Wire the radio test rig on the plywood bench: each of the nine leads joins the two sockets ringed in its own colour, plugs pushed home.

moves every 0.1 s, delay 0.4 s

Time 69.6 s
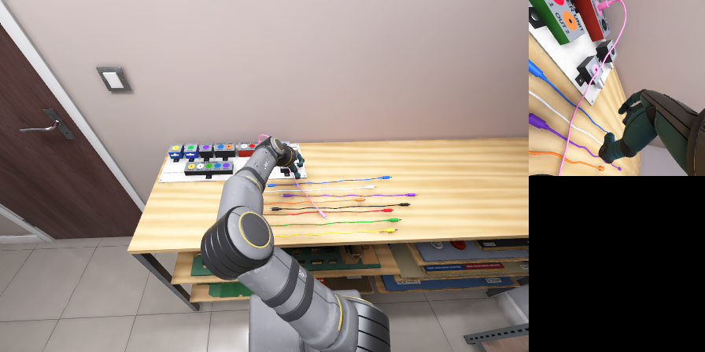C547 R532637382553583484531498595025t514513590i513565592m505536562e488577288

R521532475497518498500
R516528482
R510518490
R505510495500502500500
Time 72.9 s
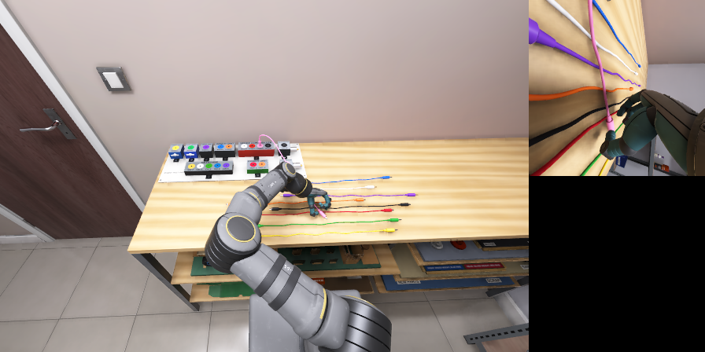C547 R549659355531578446586500551017t514518590i514559592m505536562e483595297

Rt500504500i500495500
Rt500504500i500501500
hold
Rt500503500
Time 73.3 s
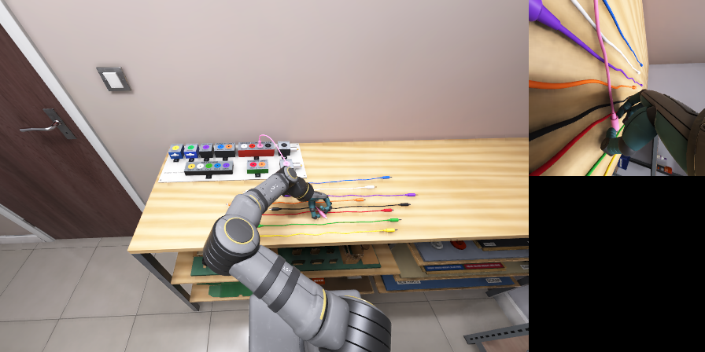C547 R550661353532579447586500551011t515521590i515553592m505536562e482595296

R501502499t500503500
Rt500503500
Rt500503500
hold
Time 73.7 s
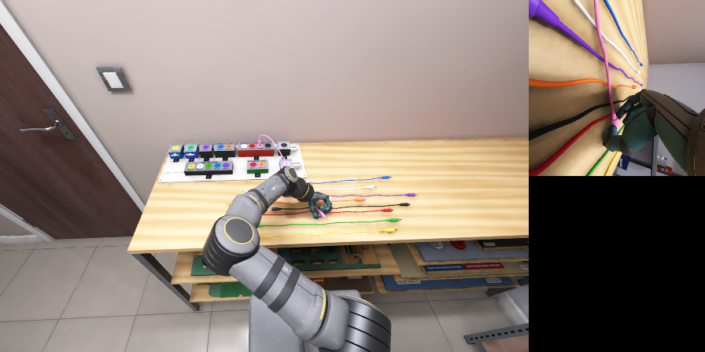C547 R550661353532579447586500551006t515526590i515552591m506536562e482595296

Rt501503500i500501501
hold
Rt501503500
R501501500t501500499i500498500
